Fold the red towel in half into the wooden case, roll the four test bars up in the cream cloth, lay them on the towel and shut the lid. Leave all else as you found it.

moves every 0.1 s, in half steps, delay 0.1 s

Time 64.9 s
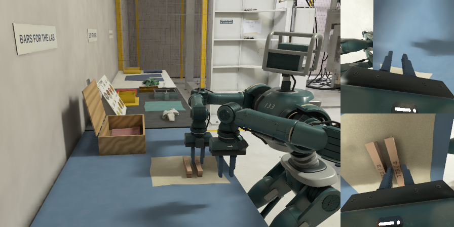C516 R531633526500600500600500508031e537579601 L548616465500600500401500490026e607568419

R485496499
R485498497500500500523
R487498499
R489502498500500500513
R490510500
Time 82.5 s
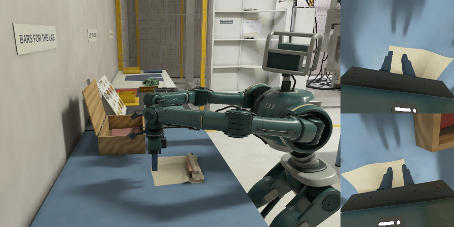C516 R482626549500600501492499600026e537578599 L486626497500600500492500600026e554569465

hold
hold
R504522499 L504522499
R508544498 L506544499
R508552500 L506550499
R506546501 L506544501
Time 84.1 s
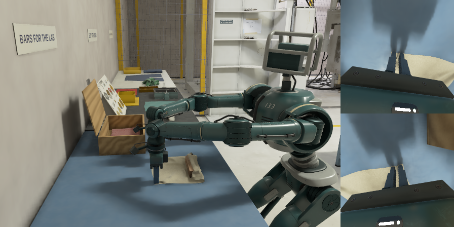C516 R484641547500600500492500600005e537585601 L488641498500600500492500600005e554576464

L499508506500500500505
Le499498502
R500508498
R500508498500500500495 L500508500500500500495
hold
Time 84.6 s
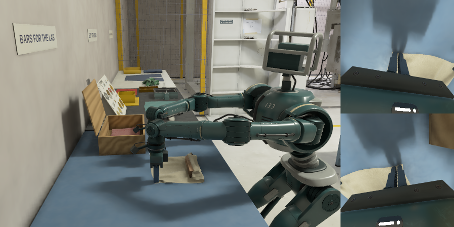C516 R484641546500600500492500600004e537585600 L488641499500600500492500600005e554576465

hold
hold
R502506500 L502506500
R510494500 L508494500
R516480500 L517480502
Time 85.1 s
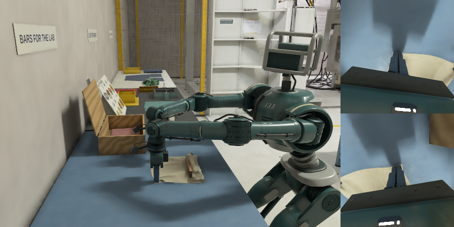C516 R485641546499600500492500600002e537585600 L488641499499600500492500600002e554576464

R521466501 L523466503
R521466501 L521466501
R513480501 L513480501
hold
hold
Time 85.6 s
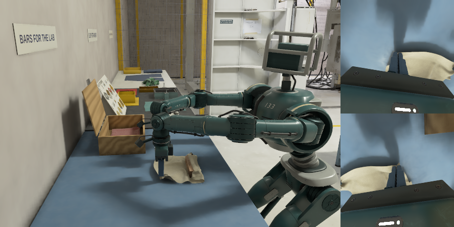C516 R489634546500600500492500600002e537582605 L492634500499600500492500600002e556571460

R500500500
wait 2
R515480501 L515482501
R529462501 L531462501
R536452504 L538450503
R536454504 L538454503
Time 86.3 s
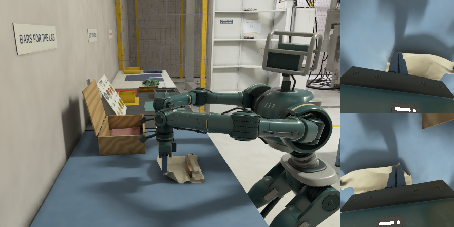C516 R493629547499600500492500600002e537580607 L497629500499600500492500600002e558569458

R538460503 L538458503e520470481
R542462502 L540460503e520472481
R544466504 L544466502e522478478
R546472503 L548474503e521484476
R552480502 L552480504e523484476
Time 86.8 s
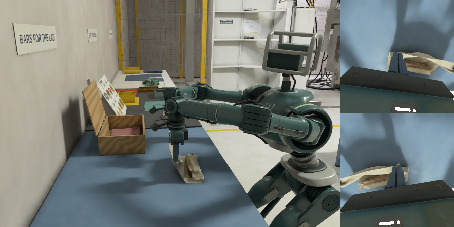C516 R503619548499600500492500600002e537575614 L506619501499600500492500600002e564562452

R554488503 L555486505
R556496503 L557496505
R556500503 L556500503
R556508503 L556508503
R552516504 L554516503
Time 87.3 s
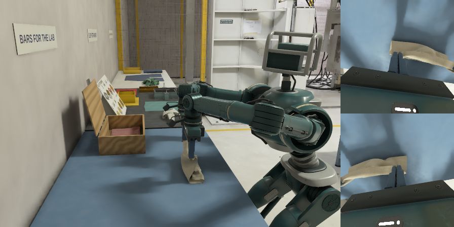C516 R519616549499600500492500600002e538574620 L523616502499600500492500600002e570559445

R548524505 L548524505
R546530503 L546530503
R540536503 L540536503e509506487
R531538501 L532538503
R523540503 L521538503
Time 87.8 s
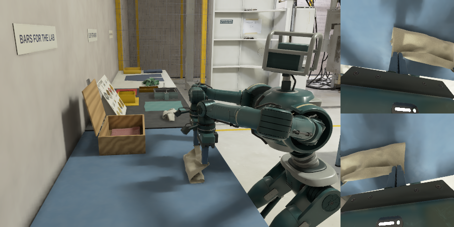C516 R531623550500600500492500600002e539577624 L535623503500600500492500600002e574561440

R515540503 L515540501
R504538501 L506536501
R498536500 L500536500
R494532499 L494534499
R489530498 L489532498
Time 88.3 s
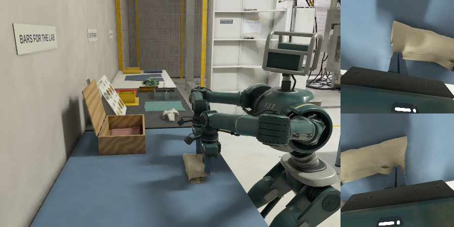C516 R534634550500600500492500600002e539582625 L538634504500600500492500600002e574565439

R492518500 L492518500
hold
R500500500
hold
R500500500500500500510 L500500498500500500510
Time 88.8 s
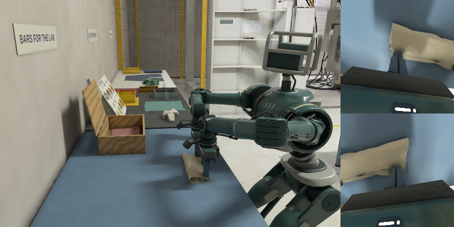C516 R533637550500600500492500600002e539585625 L537638504500600500492500600002e572567439

R501500504 L501500496
R502500508500500500522 L504500491500500500518
R505500511 L504500489
R507498511500500500506 L506496490500500500505
R512484507 L513484495
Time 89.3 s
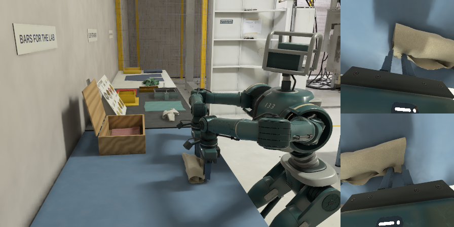C516 R533637552500600500492500600026e539585627 L537637502500600500492500600025e574567438

R519468502500502500500 L522468497
R516460496500508500500 L525460492e522478489
R506462492502518500508 L522458480
R492466483500530500500 L516460465
R482472476500540500506 L514462454
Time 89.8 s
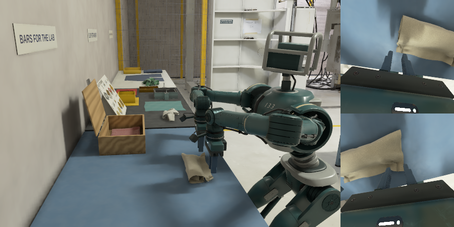C516 R536629551500600500502500600034e539581627 L543628498499600500492500600025e579564434

R473478472500548500500 L511466442
R466482469500556500507 L509468436
R463484468500558500500 L509470434
R468484469498558500506 L509474436
R476488467498558500500 L509478442
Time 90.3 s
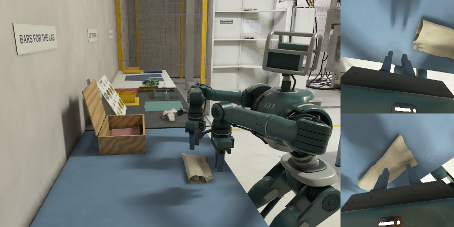C516 R528623543500600501549499587051e538577618 L546619482500600501492499600025e593565425

R483492465500558502504e499484463 L507484451e538504485
R491498463500556502500e499484463 L505492460
R497500464498558500505 L504496466498498500500
R501500463498558500500 L505498468
R503502462500558500504 L505500470
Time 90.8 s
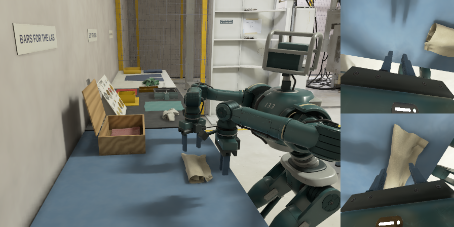C516 R525622533500600500587500549062e537574608 L547616470500600500491500600025e603568421

R503502460500558500500 L503500470500498500500
R504502464499554502500 L504500472
R503500479499532502500 L502500483
R501500494
hold
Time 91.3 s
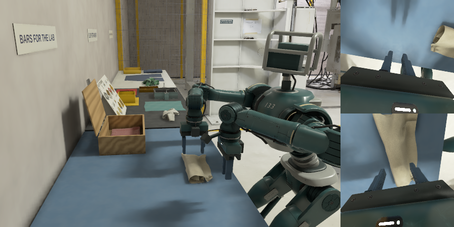C516 R526622525500600500600500508066e538573599 L548616464500600500490500600025e608571419

R500500500500500500500
hold
R500504500500500500503
R500522500
R498542500
R498548500
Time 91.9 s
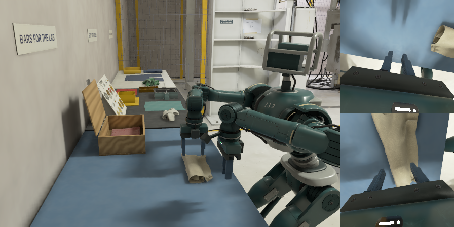C516 R526624525500600500600500508069e538574599 L548616464500600500490500600025e608571419

R498544500
R500540500
R500538500
R500536500
R500532500
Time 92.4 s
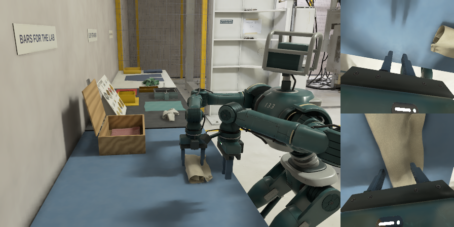C516 R526637525500600500600500508069e537580600 L548616464500600500490500600025e608571419

R500520500
hold
hold
R500500502500500500460
R500500500500500500460
R500500500500500500460
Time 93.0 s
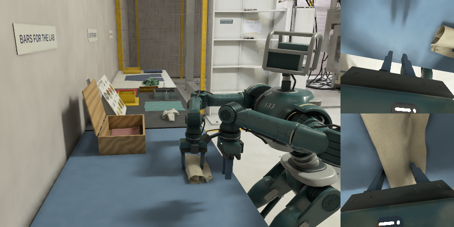C516 R526640525500600500600500508069e537582600 L548616464500600500490500600025e608571419

R500500500500500500460
R500500500500500500490
R500500500500500500490
R500502500500500500490
R500502500500500500490
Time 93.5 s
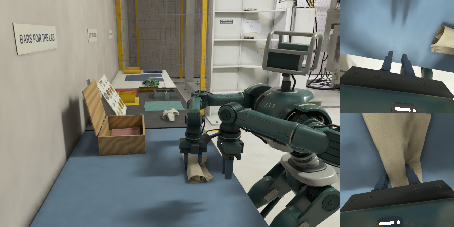C516 R526640525500600500600500508043e537582600 L548616464500600500490500600025e608571419

hold
hold
R500502502
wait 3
R500478500
R500454500
R499436502
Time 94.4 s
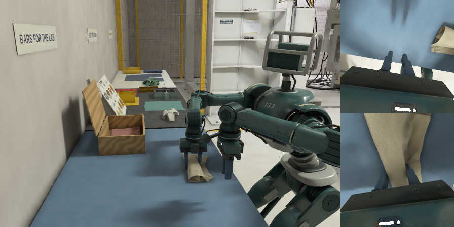C516 R526640525500600500600500508042e537581600 L548616464500600500490500600025e608571419

R494434508500500502490
R489432515499500504490
R483428523499500504490
R476424530499498504500
R473424535499500506500
